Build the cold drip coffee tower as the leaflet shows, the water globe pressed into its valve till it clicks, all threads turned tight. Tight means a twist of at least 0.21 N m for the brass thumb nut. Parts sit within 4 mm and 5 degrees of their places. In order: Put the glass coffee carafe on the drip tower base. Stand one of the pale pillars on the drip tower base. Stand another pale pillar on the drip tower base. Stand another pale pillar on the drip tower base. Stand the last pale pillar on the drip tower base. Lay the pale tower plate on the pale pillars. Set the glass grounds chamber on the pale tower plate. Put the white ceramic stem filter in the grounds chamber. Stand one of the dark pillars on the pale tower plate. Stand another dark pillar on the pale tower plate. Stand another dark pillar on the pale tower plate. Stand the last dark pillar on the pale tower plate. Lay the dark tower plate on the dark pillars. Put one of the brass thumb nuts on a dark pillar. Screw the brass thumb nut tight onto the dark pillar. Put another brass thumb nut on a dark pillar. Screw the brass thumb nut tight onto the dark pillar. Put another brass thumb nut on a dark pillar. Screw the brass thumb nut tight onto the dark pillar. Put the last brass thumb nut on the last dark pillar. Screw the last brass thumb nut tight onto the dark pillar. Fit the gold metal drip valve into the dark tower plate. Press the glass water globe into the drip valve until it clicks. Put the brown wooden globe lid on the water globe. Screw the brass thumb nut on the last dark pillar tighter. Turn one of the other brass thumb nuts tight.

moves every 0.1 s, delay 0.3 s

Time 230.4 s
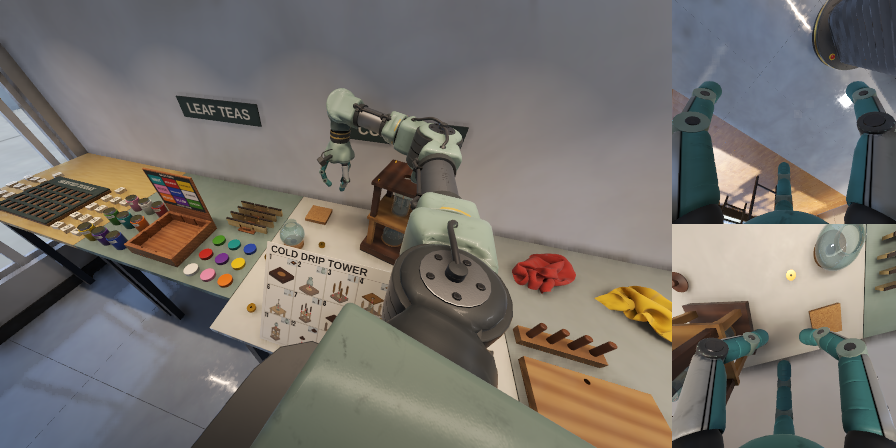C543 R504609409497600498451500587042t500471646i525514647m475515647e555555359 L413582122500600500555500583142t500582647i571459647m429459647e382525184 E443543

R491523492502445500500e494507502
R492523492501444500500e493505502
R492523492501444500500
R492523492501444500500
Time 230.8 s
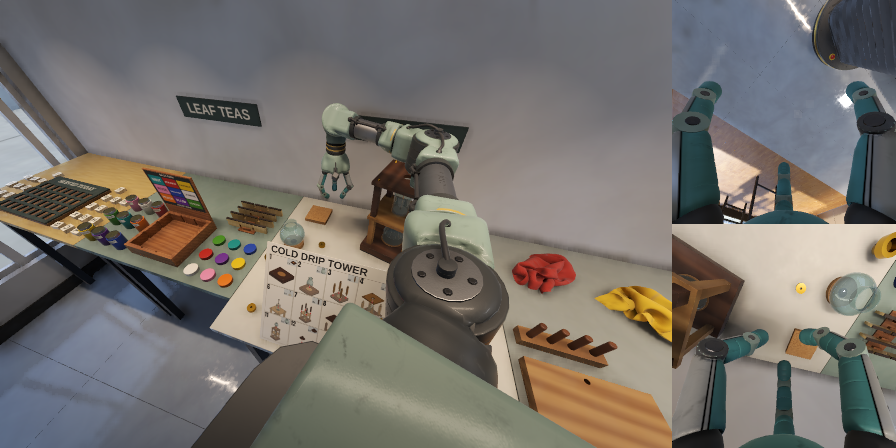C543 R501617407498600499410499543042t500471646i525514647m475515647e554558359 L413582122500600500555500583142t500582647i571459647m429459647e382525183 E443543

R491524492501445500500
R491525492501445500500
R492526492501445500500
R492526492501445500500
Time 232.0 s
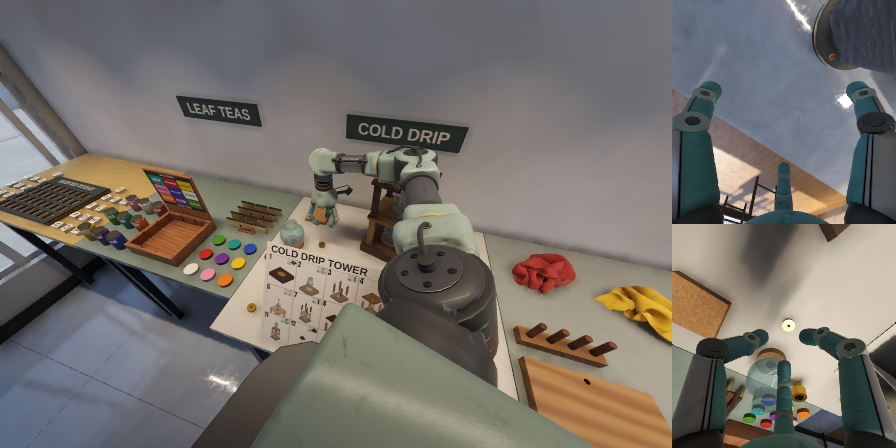C543 R492645400500600500484500401042t500471646i525514647m475515647e548569360 L413582122500600500555500583142t500582647i571459647m429459647e382525183 E443543

R494531492
R497516495
hold
hold
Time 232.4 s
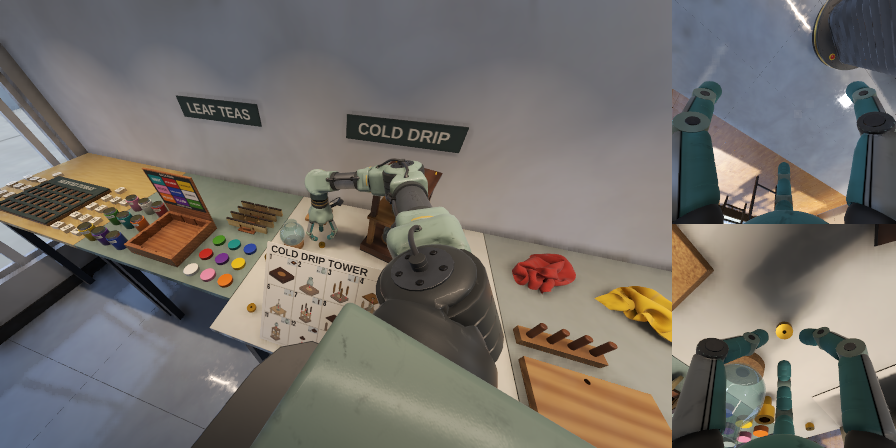C543 R488660396501600499515499401042t500471646i525514647m475515647e544576360 L413582122500600500555500583142t500582647i571459647m429459647e382525183 E443543

hold
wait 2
R500499500
hold
hold
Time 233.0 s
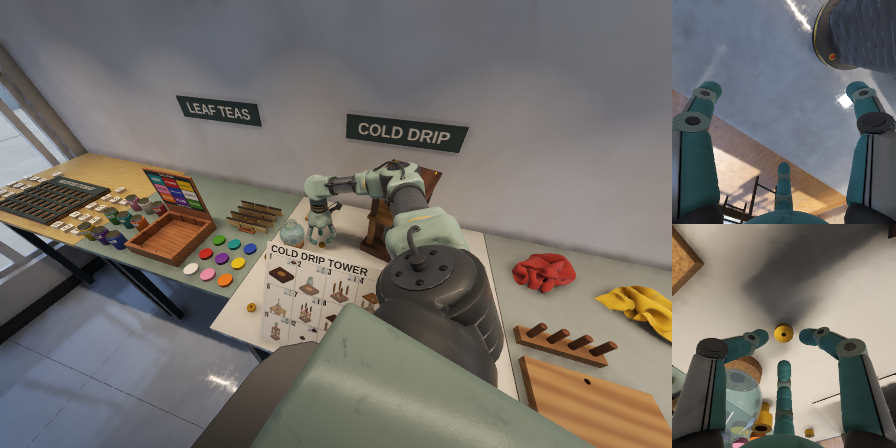C543 R488663396500600500515500401042t500471646i525514647m475515647e542577360 L413582122500600500555500583142t500582647i571459647m429459647e382525183 E443543

R501499500
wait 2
R500498499
R500499499
R501507498501499501500
R501515498
R501519498
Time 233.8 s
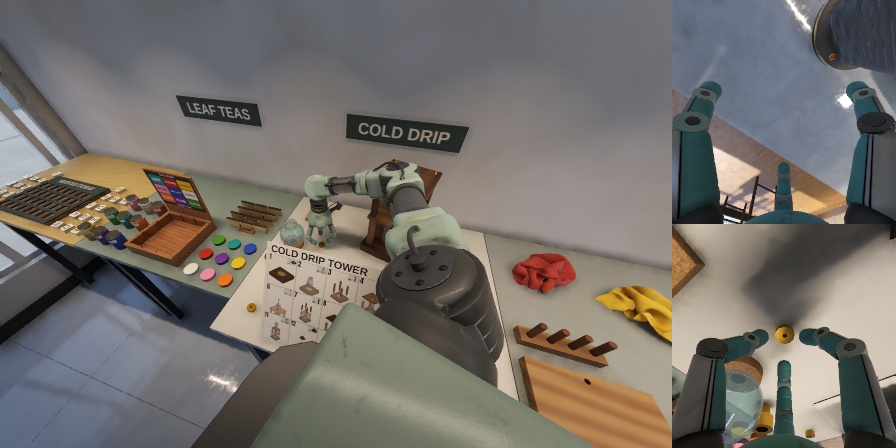C543 R488663396500600500515500401042t500471646i525514647m475515647e542577360 L413582122500600500555500583142t500582647i571459647m429459647e382525183 E443543

R501517499
R501513499
R501508499
R501505499
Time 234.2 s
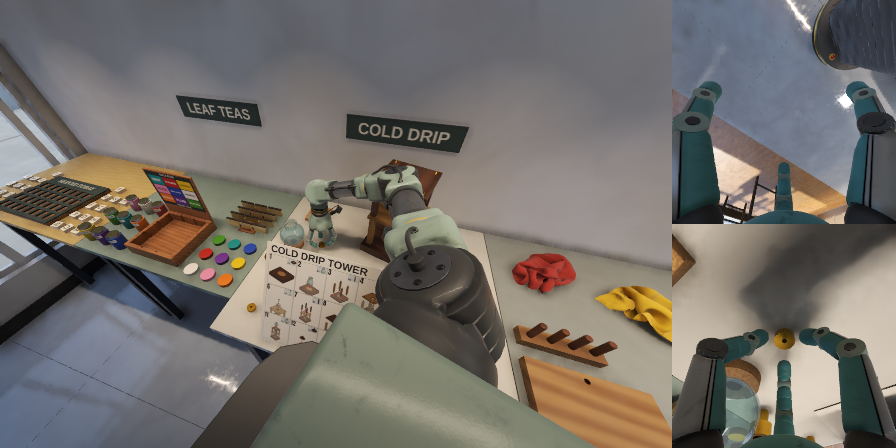C543 R488668396500600500516500401042t500471646i525514647m475515647e541579359 L413582122500600500555500583142t500582647i571459647m429459647e382525184 E443543

hold
hold
R500498499t500504500i496498500m504498500
Ri495498500m504497500
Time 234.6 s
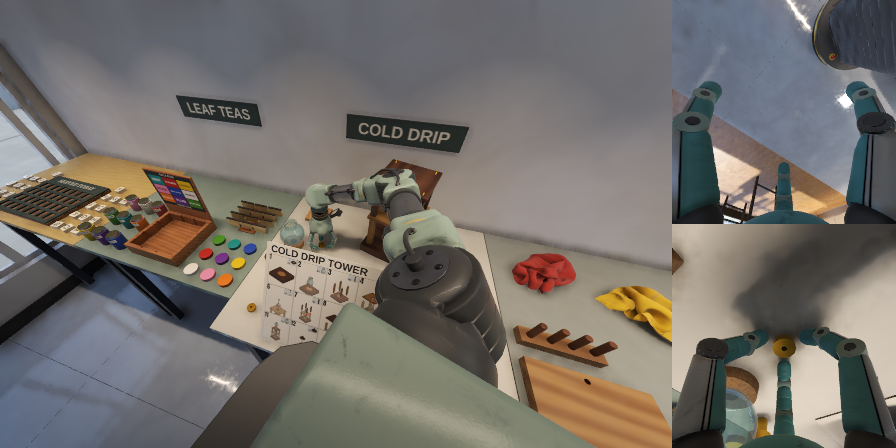C543 R488671396500600500516500401042t500471646i525514647m475515647e540581359 L413582122500600500555500583142t500582647i571459647m429459647e382525183 E443543

Rt500504500i495498500m505497500
Rt500504500i495498500m505497500
Rt500504500i495497500m505497500
Rt500504500i495497500m505497500
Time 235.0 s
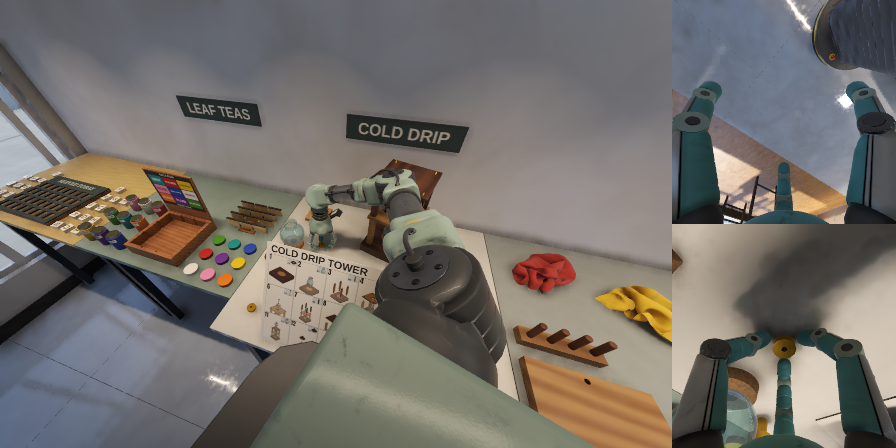C543 R488671396500600500516500401035t500474646i522513647m478513647e540581359 L413582122500600500555500583142t500582647i571459647m429459647e382525183 E443543

Rt500504500i495497500m505497500
Rt500502501i499499500m505497500
Rt500502499i495497498m504497498
Rt500506497i491495495m508495495
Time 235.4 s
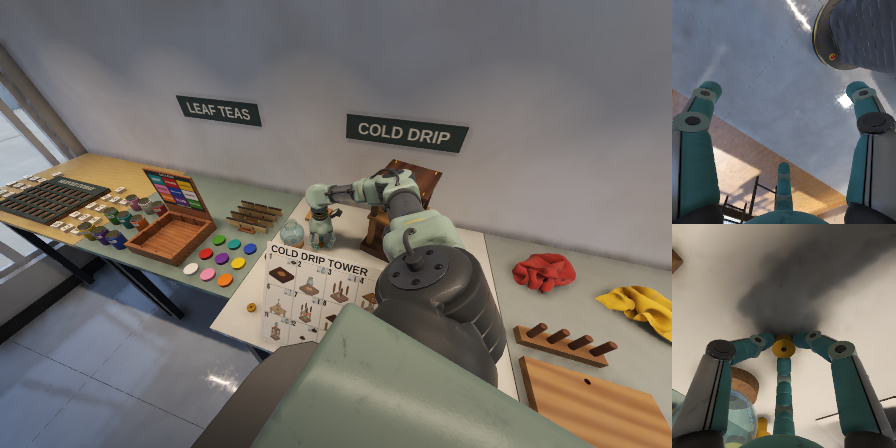C543 R488671396500600500516500401025t500479647i517510647m483510647e540581359 L413582122500600500555500583142t500582647i571459647m429459647e382525184 E443543

hold
hold
hold
R501495499
R501491499
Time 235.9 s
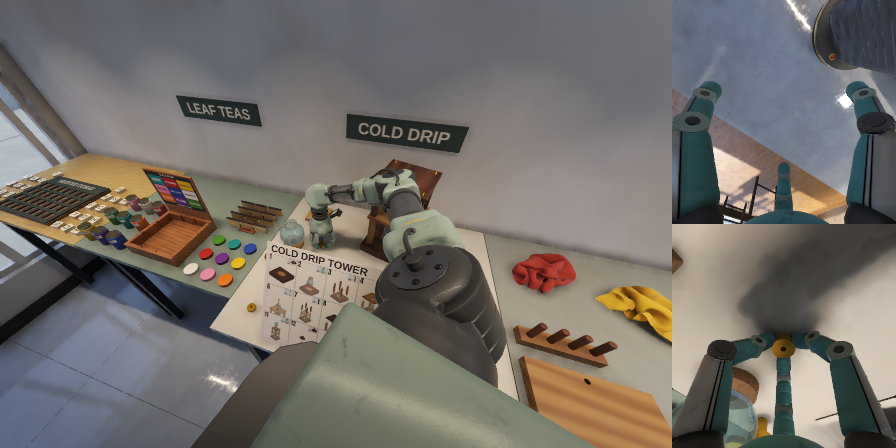C543 R488671396500600500516500401023t500479646i516509647m484509647e540581359 L413582122500600500555500583142t500582647i571459647m429459647e382525183 E443543

R500485499
R501477499
R503460498
R507442498500501500500
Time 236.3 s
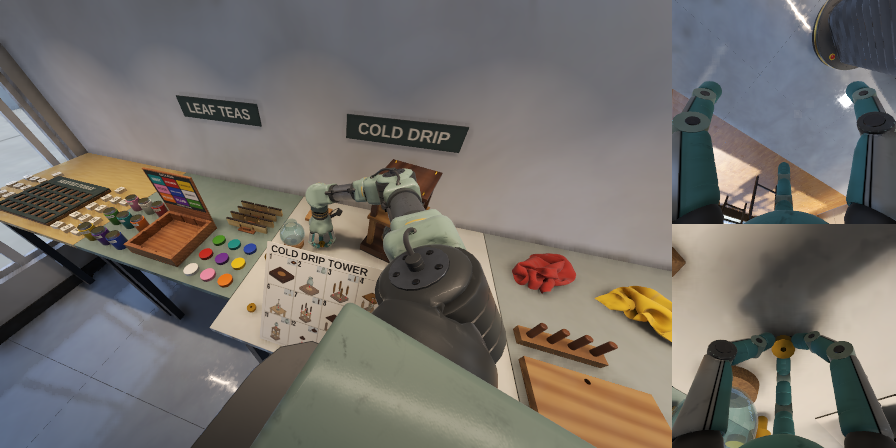C543 R488670396500600500516500401023t500479646i516509646m484509646e541581359 L413582122500600500555500583142t500582647i571459647m429459647e382525183 E443543

R511430498500502500500
R516425499500503500500t500506497i492495496m509496496
R521425502500503500500t500507497i491494495m510495495
R525426504500503500500t500508497i490494495m511495495
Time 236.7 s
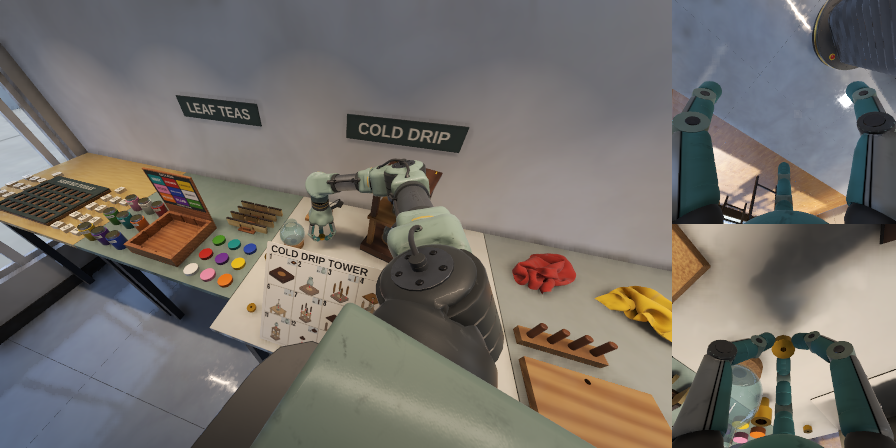C543 R489657396499600501515501401023t500479646i516509646m484509646e545576359 L413582122500600500555500583142t500582647i571459647m429459647e382525183 E443543

R531429507499503500500t500508497i489494495
R535433509499504500500
R536444511500504500500
R532455510500503500500
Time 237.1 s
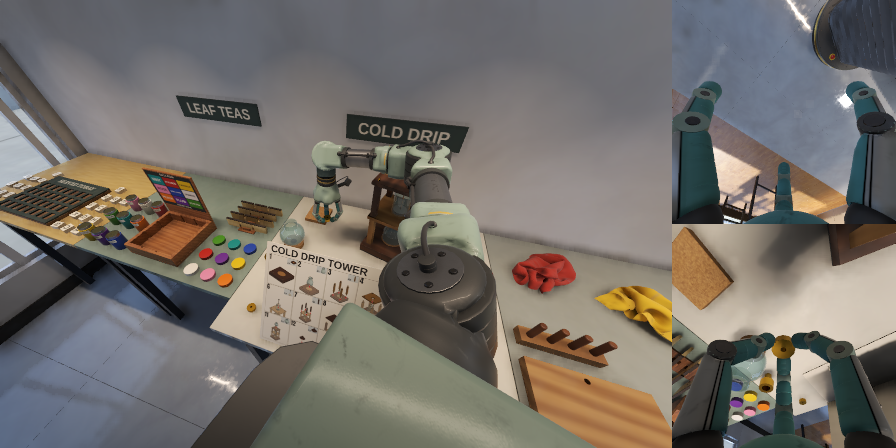C543 R496633397499600501512501401022t500480646i516509646m484509646e554565359 L413582122500600500555500583142t500582647i571459647m429459647e382525184 E443543

R522472507
R512485503
hold
hold
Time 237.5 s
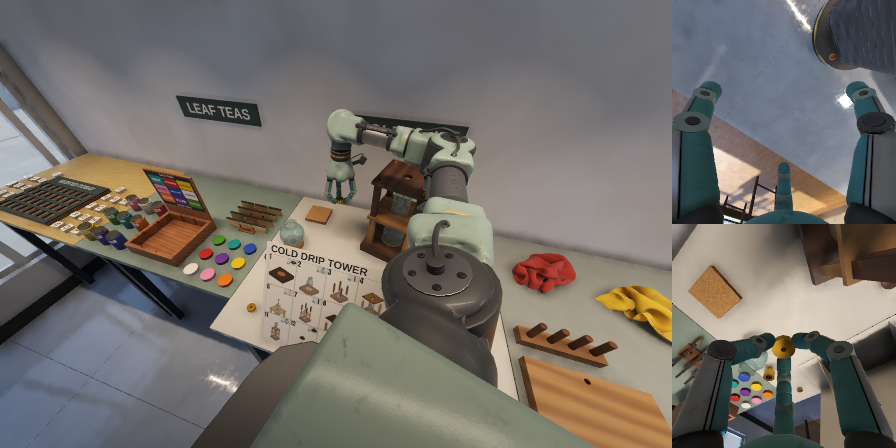C543 R506616400499600501508501400022t500480646i516509646m484509646e562559357 L413582122500600500555500583142t500582647i571459647m429459647e382525184 E443543

hold
hold
hold
hold
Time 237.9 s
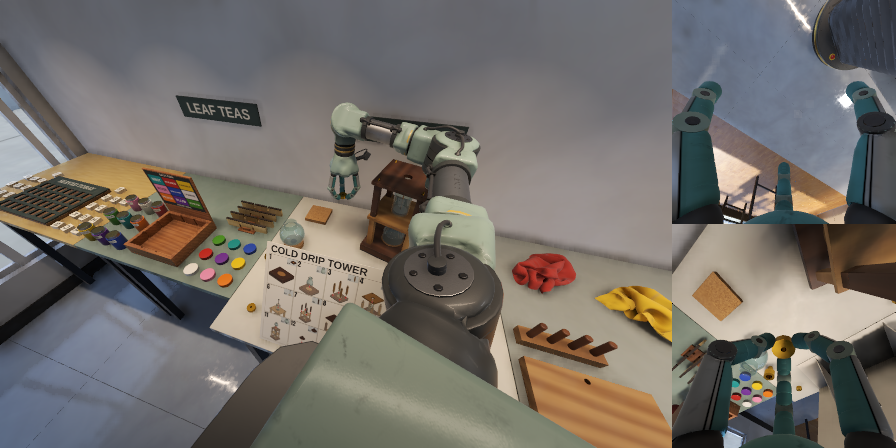C543 R508614401499600500508500400022t500480646i516509646m484509646e563558356 L412582122500600500555500583142t500582647i571459647m429459647e382525184 E443543

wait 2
R501496498e499496502 L501497499
R501490498e498490501 L501491498e499492502
R501480498e498481501 L501482498e499483502
R500471499e497474501 L501473498e500475502
R500465499e497471501 L500466498e501470503
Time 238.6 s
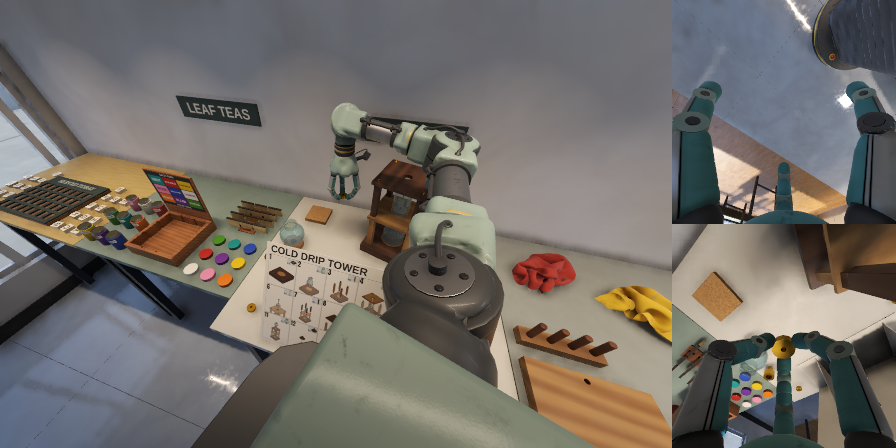C543 R508614401499600500508500400022t500480646i516509646m484509646e563558356 L413582122500600500555500583142t500582647i571459647m429459647e382526184 E443543

R500466499500501500500e497472501 L500467499e501470503
R500468498e497472501 L500469499e500471503
R500470498e498472501 L500472499e499473502
R501474499e498471501 L500476498e498476501
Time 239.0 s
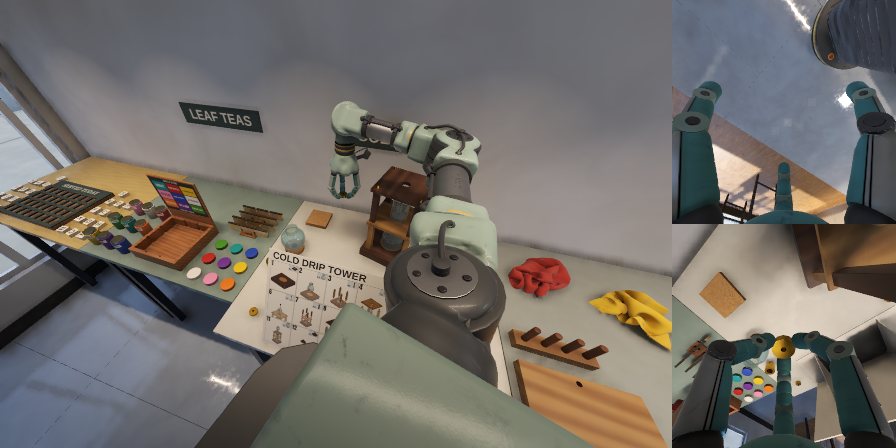C543 R508613401499600500508501400022t500480646i516509646m484509646e564558356 L413581122500600500555500583142t500582647i571459647m429459647e382526184 E443543

R501482499e498478501 L501484498e498483501
Le498492501
hold
Ri489495495m510494495
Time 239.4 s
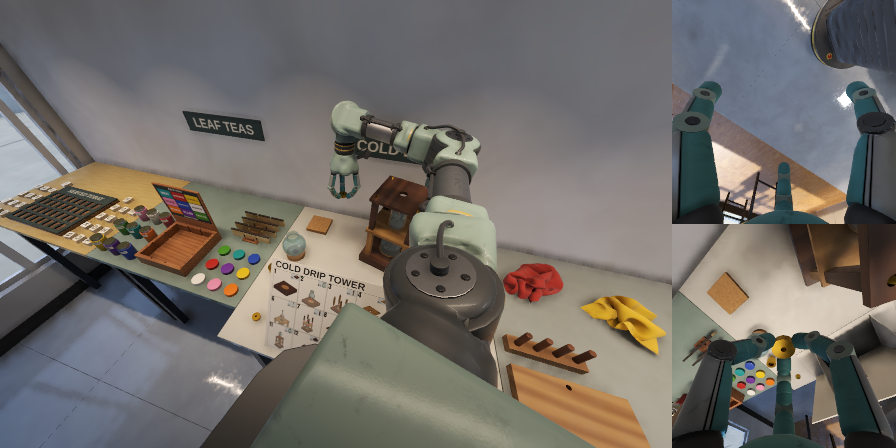C543 R508613401499600500507500400022t500480646i516509646m484509646e563559356 L412581122500600500555500583142t500582647i571459647m429459647e382526184 E443543

hold
hold
hold
R513488502
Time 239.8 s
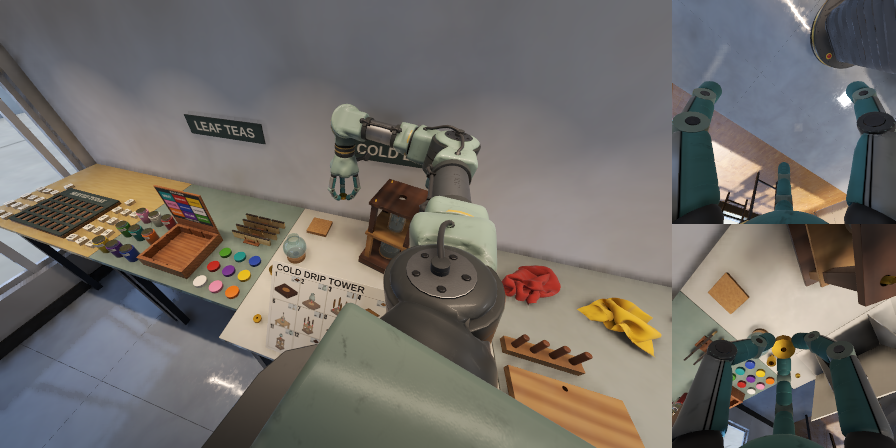C543 R508615401500600500507500400022t500480646i516509646m484509646e563558356 L413583122500600500555500583142t500582647i571459647m429459647e382526183 E443543

R526478506
R544468513500502500500
R555464518500504500500
R564466524500507500500
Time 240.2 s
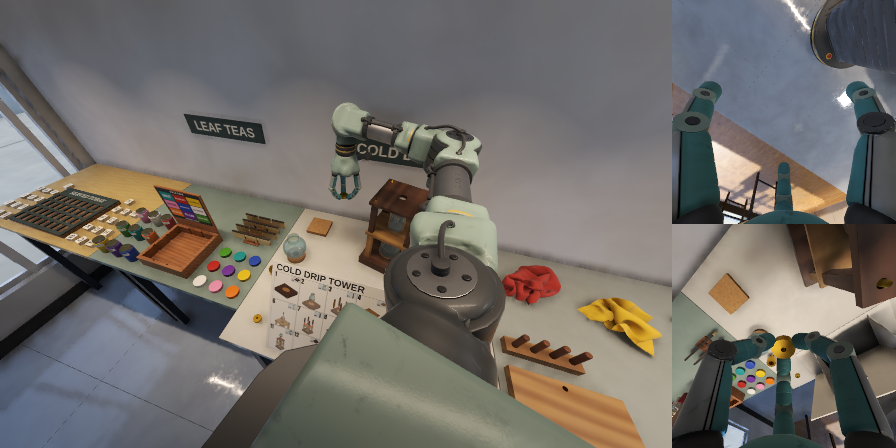C543 R510613402500600500507500400022t500480646i516510646m484509646e564557356 L413583122500600500555500583142t500582647i571459647m429459647e382526183 E443543

R568472527500508500500
R569483530500507500500 L500499499
R568494532500506500500
R559505530
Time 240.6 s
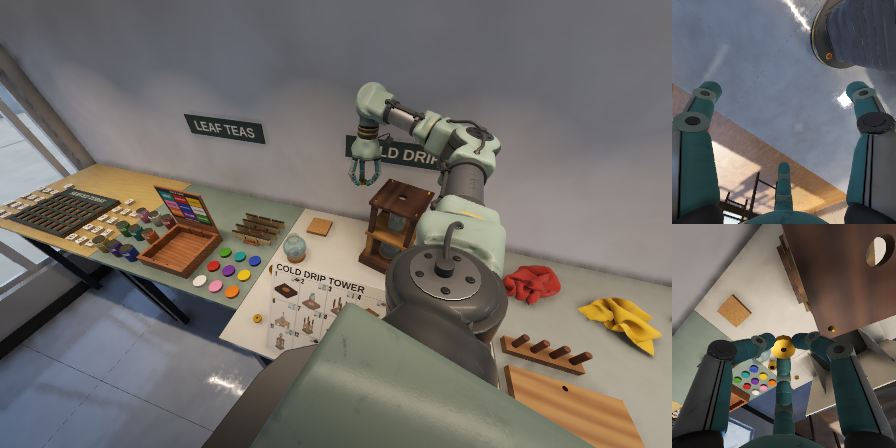C543 R527603408499600500502500400022t500480646i516510646m484509646e570555353 L413583122500600500555500583142t500582647i571459647m429459647e382526183 E443543

R546512525
R529511515501501499500
R515506507
hold
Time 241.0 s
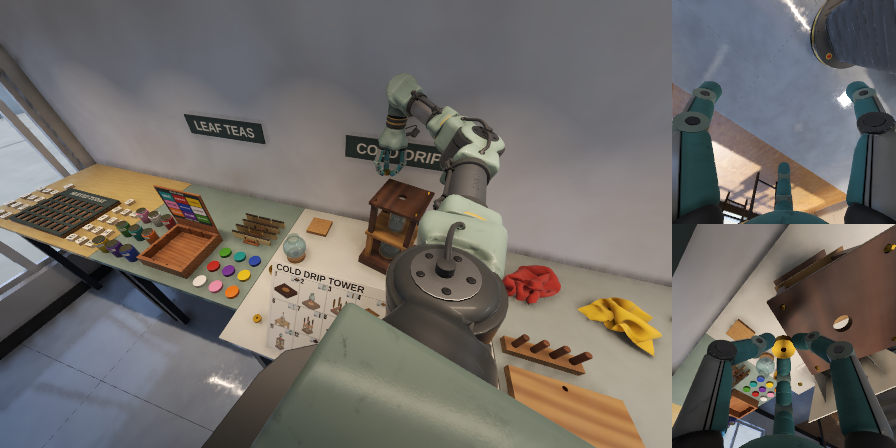C543 R548602419499600499496499400022t500480646i516510646m484509646e571554352 L412582122500600500555500583142t500582647i571459647m429459647e381526183 E443543

hold
hold
hold
R500503498
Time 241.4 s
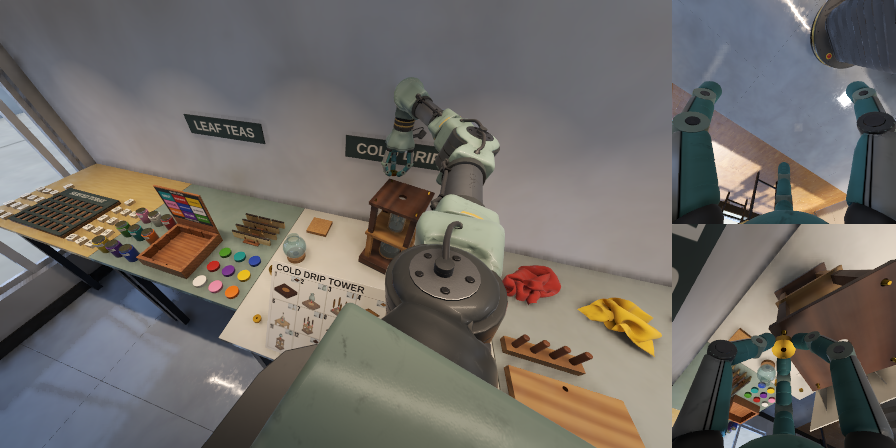C543 R554604422499600500495500400022t500480646i516510646m484509646e569555353 L412582122500600500555500583142t500582647i571459647m429459647e381526183 E443543

R500507498
R501509498
R501508498
R501506498
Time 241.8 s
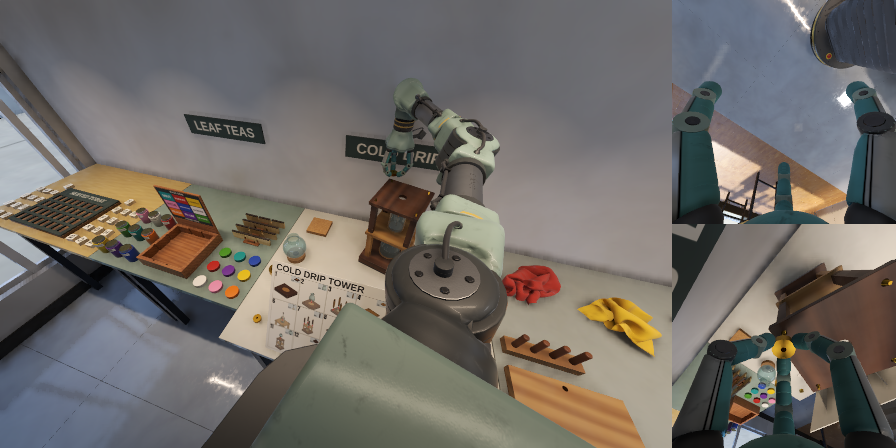C543 R554605422500600500495500400022t500480646i516510646m484509646e569555353 L412582122500600500555500583142t500582647i571459647m429459647e382526183 E443543

R500504498
hold
Rm511495495
hold
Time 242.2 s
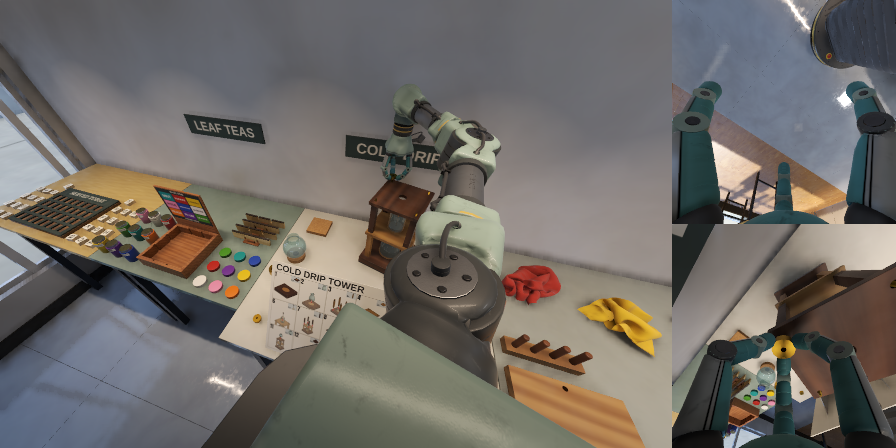C543 R554608422500600500495500400022t500480646i516510646m484509646e570555353 L412582122500600500555500583142t500582647i571459647m429459647e382526183 E443543

hold
R501498499500500499500
hold
R501499499
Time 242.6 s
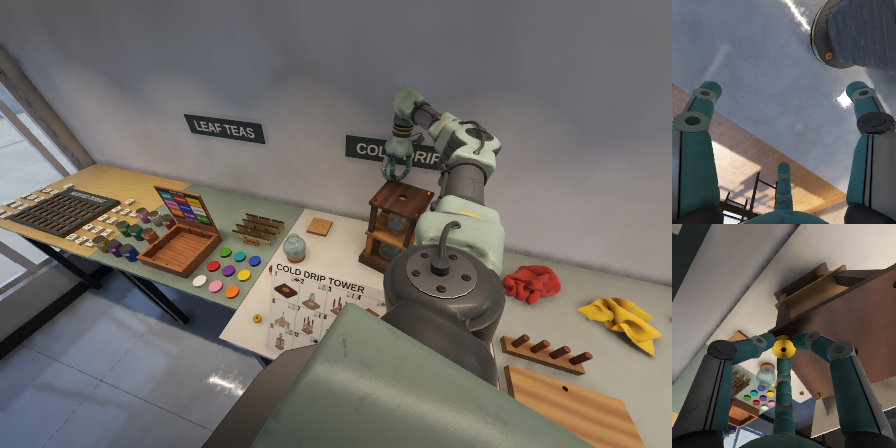C543 R554609422500600500495500400022t500480646i516510646m484509646e570555353 L412582122500600500555500583142t500582647i571459647m429459647e382526183 E443543

R500501499
R500503498
R500504498
hold
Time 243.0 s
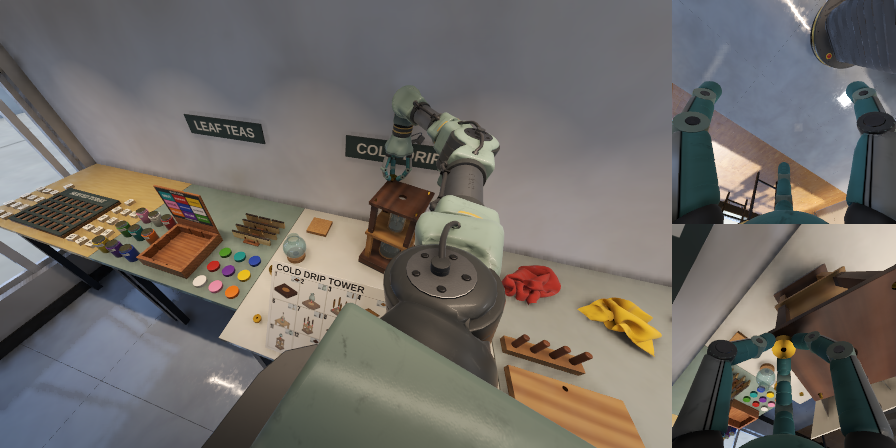C543 R554609422500600500495500400022t500480646i516510646m484509646e570555353 L412582122500600500555500583142t500582647i571459647m429459647e382526183 E443543

hold
hold
hold
R500499499500523500500
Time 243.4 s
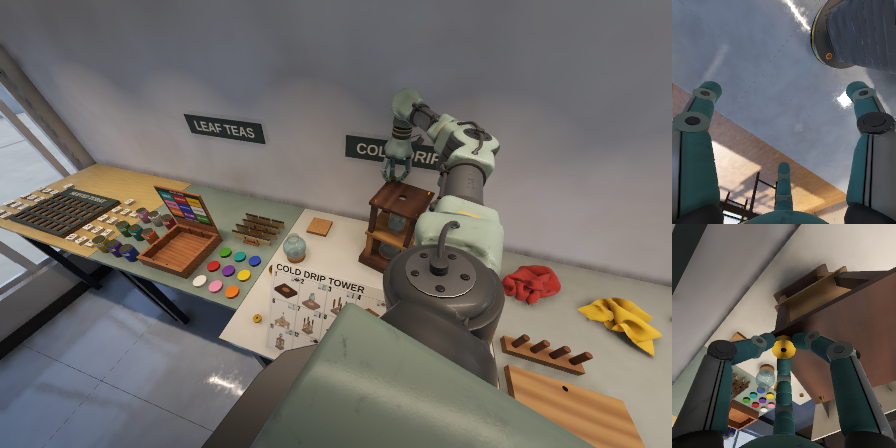C543 R554610422500600500495500400022t500480646i516510646m484509646e570555353 L412582122500600500555500583142t500582647i571459647m429459647e382526183 E443543

R500499499500546500500
R500499499500564500500
R500499498500571500500
R500499498500573500500
R501499498500574500500
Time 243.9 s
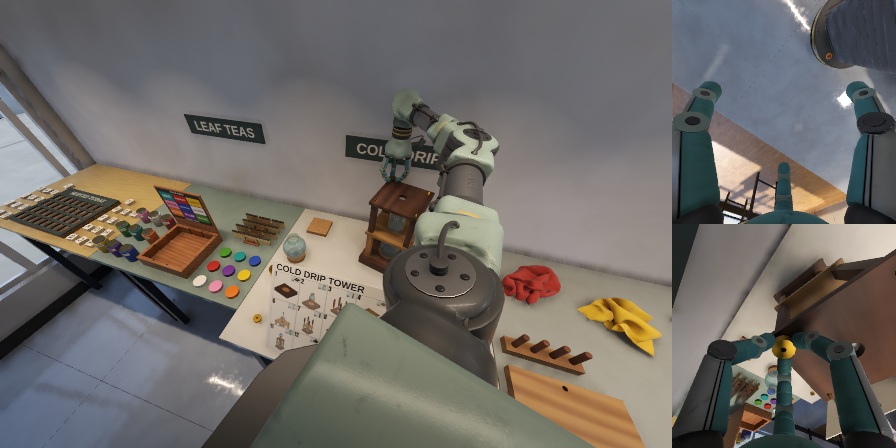C543 R554610422501600500476500403022t500480646i516509646m484510646e570556353 L412582122500600500555500583142t500582647i571459647m429459647e382526184 E443543

R501499499500574500500
R501499499500574500500
R500498498500574500500
R500498498500574500500
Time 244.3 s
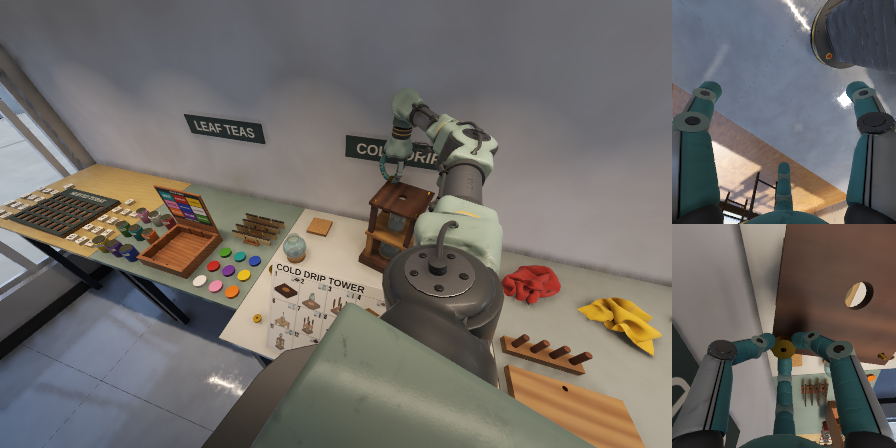C543 R554610422500600500414500450022t500480646i517509646m485510646e569556353 L412582122500600500555500583142t500582647i571459647m429459647e382526184 E443543

R501498498500574500500
R501498499500574500500
R501498498500574500500i488496495m510493495
R500498498500574500500
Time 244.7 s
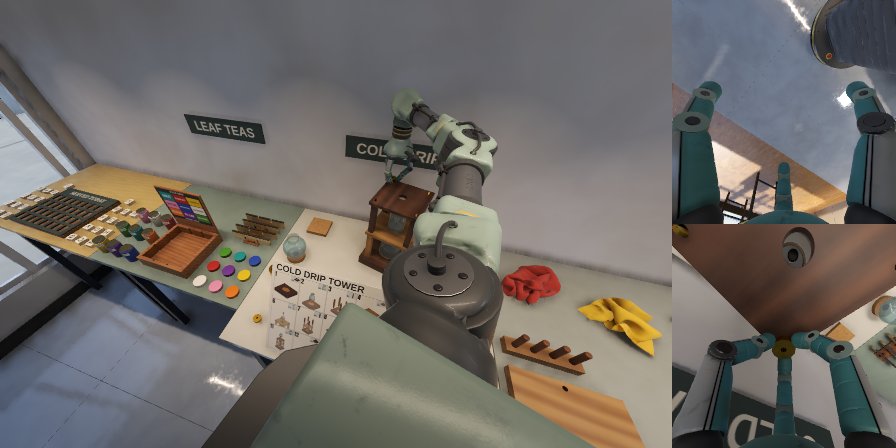C543 R554610422500600499404500529022t500480646i517509646m485510646e569556353 L412582122500600500555500583142t500582647i571459647m429459647e382526184 E443543

R500498498500574500500
R501498498500574500500
R501498498500574500500
R501498498500574500500
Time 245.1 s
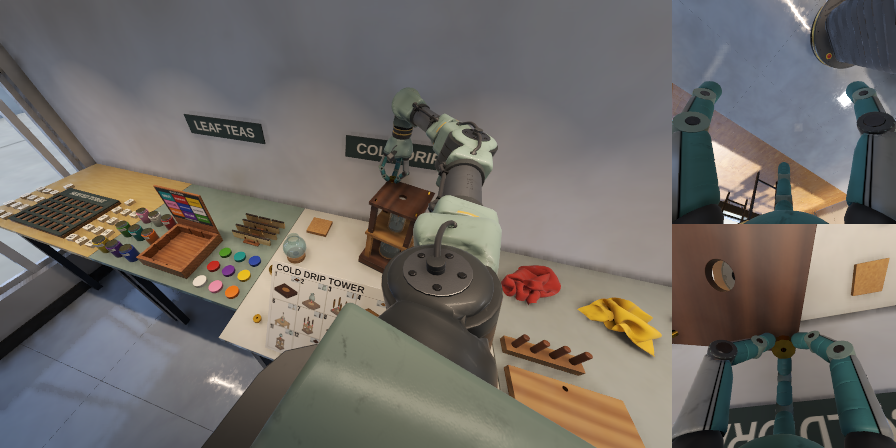C543 R554610422500600499457501590022t500480646i516509646m484510646e569556353 L412582122500600500555500583142t500582647i571459647m429459647e382526183 E443543

R500498498500574500500
R500498498500574500500t500508496i488497495m510492495
R500498498500574500500
R500498498500575500500
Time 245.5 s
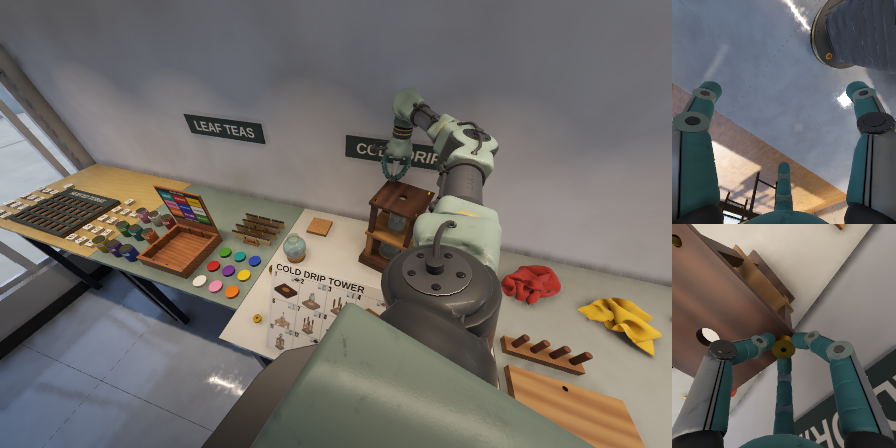C543 R554610422499600499537501593022t500480646i516509646m484510646e569556353 L412582122500600500555500583142t500582647i571459647m429459647e382526183 E443543

R500498498500575500500
R500498498500571500500
R500498498500551500500
R500498498500529500500
